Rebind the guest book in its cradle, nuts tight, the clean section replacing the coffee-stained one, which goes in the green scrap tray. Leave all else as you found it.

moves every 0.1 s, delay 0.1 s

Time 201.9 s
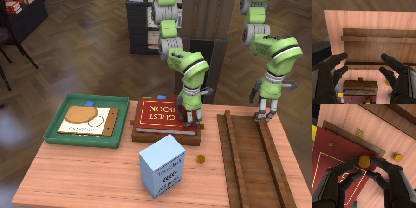C544 R530669403501600500538500408025t518481646i518522647m482513644r482488644e516632474 L599657405499600500491500400079t518548646i518452646m482452647r482548646e606618478

R498500503500517501500t500530484i499455474m500467479r500533479
R497500506500532500500t501535480i499450467m500465475r500534475
R497500507500536500500t501535479i499450466r500532476
R497500506500533500500i499450466
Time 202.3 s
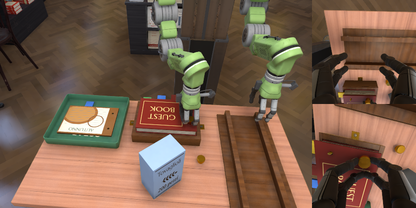C544 R531669404500600500507500400022t518483646i518520646m482505641r482495641e516633475 L599657405499600500491500400079t518548646i518452646m482452647r482548646e606618478

R497500506500527500500i499450466
R497500505500520501500t500534480i499451467
R497500503500511501500
R496500502500504500500
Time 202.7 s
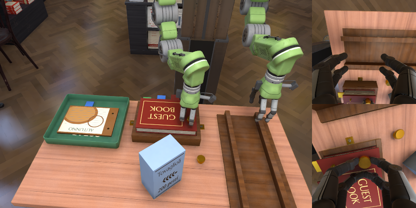C544 R531669406500600500472500404021t518483645i518520646m482505641r482495641e516635476 L599657405499600500491500400079t518548646i518452646m482452647r482548646e606618478

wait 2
Rt501518492i499471487m500482490r500518490
Rt500501500i500499500m500499500r500501500
Rt500499500i500501500m500501500r500499500
R496500502t500499500i500501500m500501500r500499500
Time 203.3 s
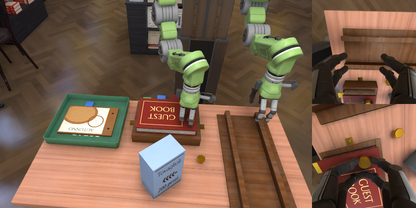C544 R531669406500600500471500404023t518482646i518521647m482505642r482495642e516635476 L599657405499600500491500400079t518548646i518452646m482452647r482548646e606618478

Rt500499499i500501499m500501499r500499499
Rt500498500i500501500m500502500r500498500
Rt500491500i500507500m500514503r500486503
Rt500490500i500508500m500517504r500483504
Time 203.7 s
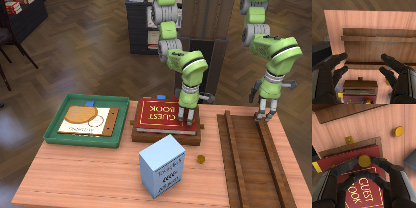C544 R530669406500600500470500405029t518479646i518524647m482508641r482492642e516635476 L598657405499600500491500400079t518548646i518452646m482452647r482548646e606618478

Rt500493501i500505500m500516504r500484504
Rt501499500i500500499m500510502r500490502
R500494501i500498500m500506501r500494501
R500485501500499500500
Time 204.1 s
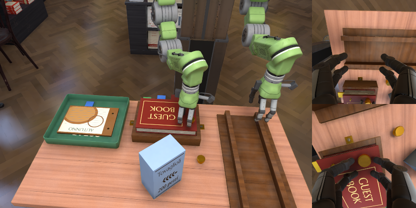C544 R530669406500600500470500405044t518470647i518530647m482524646r482476646e516635476 L598657405499600500491500400079t518548646i518452646m482452647r482548646e606618478

R501480499500492500500t500499500i500501500m500504500r500496500
R503479494500481500500
R505484490500471500500
R506492488500465500500
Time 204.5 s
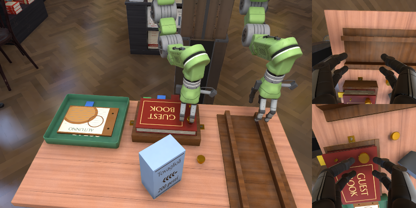C544 R531662404500600500484500401043t519471646i518530646m482529646r482471646e516627475 L598657405499600500491500400079t518548646i518452646m482452647r482548646e606618478

R507498487500462500500
R507500487500462500500
R506499487499462500500
R506499488499462500500
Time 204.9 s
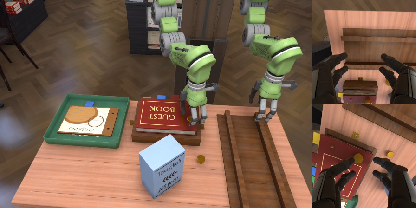C544 R533660398500600501539501408044t519470646i518530646m482530646r482470646e518623469 L598657405499600500491500400079t518548646i518452646m482452647r482548646e606618478

R506499488499462500500
R506499487499462500500
R506499487500462500500
R507499488500462500500
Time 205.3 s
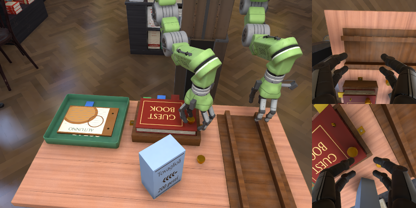C544 R536660392500600500583500445044t519470646i518530646m482530646r482470646e520619464 L598657405499600500491500400079t518548646i518452646m482452647r482548646e606618478

R507499488499462500500
R506500488499462500500
R506499487500462500500
R506499487500462500500
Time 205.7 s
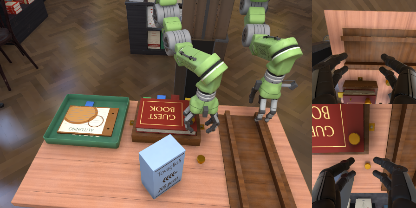C544 R539660386500600500600500500044t519470646i518530646m482530646r482470646e521615459 L599657405499600500491500400079t518548646i518452646m482452647r482548646e606618478

R506499488499462499500
R507499488499462499500
R506499488499462500500
R506499487499462500500
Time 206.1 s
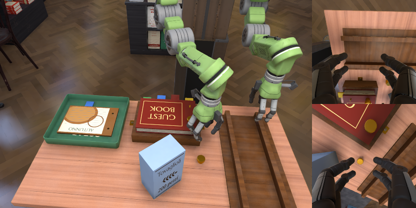C544 R542660380500600500583500555044t519470646i518530646m482530646r482470646e523610454 L599657405499600500491500400079t518548646i518452646m482452647r482548646e606618478

R506499487500462500500
R506499488500462500500
R506504489499465500500
R505513491499471499500
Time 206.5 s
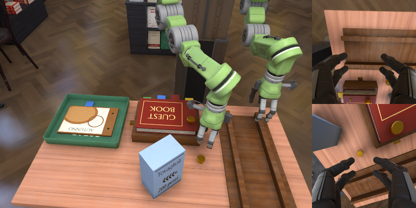C544 R545660374500600501539499592044t519470646i518530646m482530646r482470646e525605448 L599657405499600500491500400079t518548646i518452646m482452647r482548646e606618478

R503519495499480499500
R500522498499491500500
R499522500
R499521501
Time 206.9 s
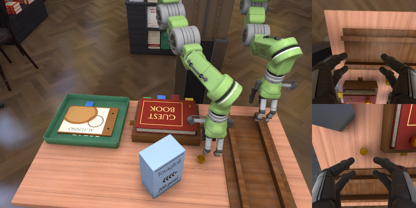C544 R547668371500600501508499600044t519470646i518530646m482530646r482470646e526605445 L599657405499600500491500400079t518548646i518452646m482452647r482548646e606618478

R499520502
R500518502
R500512501
R499504501
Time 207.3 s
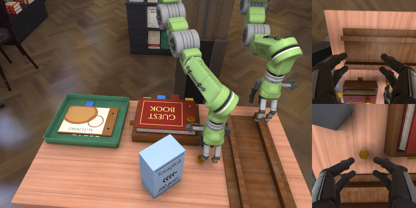C544 R547677371500600500509500600044t519470646i518530646m482530646r482470646e526609445 L599657405499600500491500400079t518548646i518452646m482452647r482548646e606618478

R499500501
hold
hold
hold
R499505501
